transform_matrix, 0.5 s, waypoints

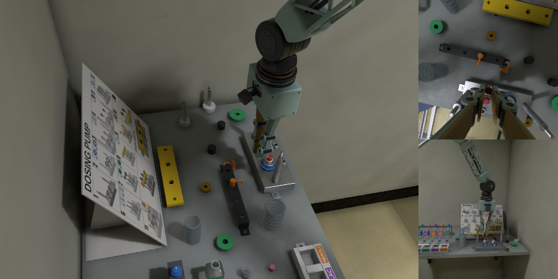R 343 -689 110, 1 1 -100, 8 -100 -1, 15. Base. Camera 658 -42 885, -18 -66 -73, -98 22 4
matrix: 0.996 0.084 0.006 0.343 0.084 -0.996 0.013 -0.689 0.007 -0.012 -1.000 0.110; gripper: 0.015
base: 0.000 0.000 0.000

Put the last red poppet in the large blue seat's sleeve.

matrix: 0.997 0.083 0.000 0.306 0.083 -0.997 -0.002 -0.754 -0.001 0.002 -1.000 0.112; gripper: 0.010
